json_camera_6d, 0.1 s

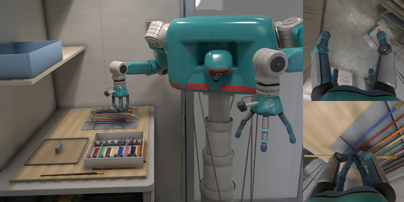R -152 46 1621, 3 96 29, -5 -29 96, 4, tips 0 -8 122, 10 0 123, 0 9 122, -9 0 122. L 320 101 908, 4 95 29, -94 -7 34, 126, tips 0 73 123, 73 0 123, 0 -73 123, -73 0 123. Base. Camera 1387, -4 -96 -29
{"right": {"position": [-0.152, 0.046, 1.621], "rotation": [-0.998, 0.046, -0.040, -0.051, -0.285, 0.957], "gripper": 0.004, "thumb": [0.000, -0.008, 0.122], "index": [0.010, 0.000, 0.123], "middle": [0.000, 0.009, 0.122], "ring": [-0.009, 0.000, 0.122]}, "left": {"position": [0.320, 0.101, 0.908], "rotation": [-0.345, 0.290, -0.893, -0.938, -0.066, 0.341], "gripper": 0.126, "thumb": [0.000, 0.073, 0.123], "index": [0.073, 0.000, 0.123], "middle": [0.000, -0.073, 0.123], "ring": [-0.073, 0.000, 0.123]}, "base": [0.000, 0.000, 0.000]}

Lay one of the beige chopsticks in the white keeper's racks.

{"right": {"position": [-0.153, 0.061, 1.574], "rotation": [-0.924, 0.142, -0.356, -0.381, -0.243, 0.892], "gripper": 0.000, "thumb": [0.000, -0.001, 0.118], "index": [-0.003, 0.000, 0.116], "middle": [0.000, -0.002, 0.115], "ring": [0.002, 0.000, 0.115]}, "left": {"position": [0.320, 0.102, 0.907], "rotation": [-0.345, 0.291, -0.892, -0.938, -0.065, 0.341], "gripper": 0.126, "thumb": [0.000, 0.073, 0.123], "index": [0.073, 0.000, 0.123], "middle": [0.000, -0.073, 0.123], "ring": [-0.073, 0.000, 0.123]}, "base": [0.000, 0.000, 0.000]}
